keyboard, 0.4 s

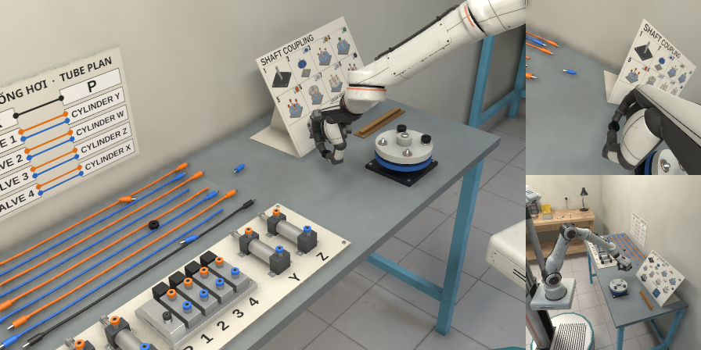R 133 815 1281, -1 100 0, -36 0 93, 9, tips 24 45 154, 25 86 157, 9 64 89, -15 60 79, -31 59 72. Base. Camera 880, -2 56 83, 100 4 0

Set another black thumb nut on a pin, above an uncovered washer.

> d88 r19 w27 e10 x9
